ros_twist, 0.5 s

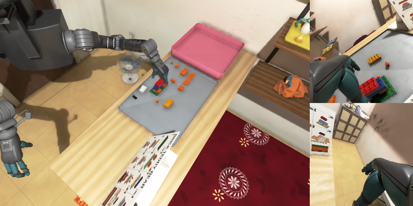R 636 10 1011, 0 0 -100, 100 0 0, 96, tips 15 -12 123, 21 106 124, 4 106 125, -13 107 122. L 203 668 876, 1 1 -100, -74 -67 -1, 67, tips 15 9 124, 15 -103 125, 6 -44 74, -10 -40 66. Base. Camera 950 423 1781, -53 16 -83, 21 98 5

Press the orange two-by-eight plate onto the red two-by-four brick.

right_twist: {linear: {x: 0.000, y: 0.000, z: 0.000}, angular: {x: 0.00, y: 0.00, z: 0.00}}
right_gripper: {position: 0.096}
right_thumb: {thumb_x: 0.000, thumb_y: 0.000, thumb_z: 0.000}
right_index: {index_x: 0.000, index_y: 0.000, index_z: 0.000}
right_middle: {middle_x: 0.000, middle_y: 0.000, middle_z: 0.000}
right_ring: {ring_x: 0.000, ring_y: 0.000, ring_z: 0.000}
left_twist: {linear: {x: -0.018, y: 0.114, z: -0.007}, angular: {x: 0.00, y: 0.00, z: 0.00}}
left_gripper: {position: 0.030}
left_thumb: {thumb_x: 0.003, thumb_y: -0.026, thumb_z: -0.035}
left_index: {index_x: 0.003, index_y: 0.035, index_z: -0.035}
left_middle: {middle_x: 0.000, middle_y: 0.000, middle_z: 0.000}
left_ring: {ring_x: 0.000, ring_y: 0.000, ring_z: 0.000}
cmd_vel: {linear: {x: 0.000, y: 0.000}, angular: {z: 0.000}}
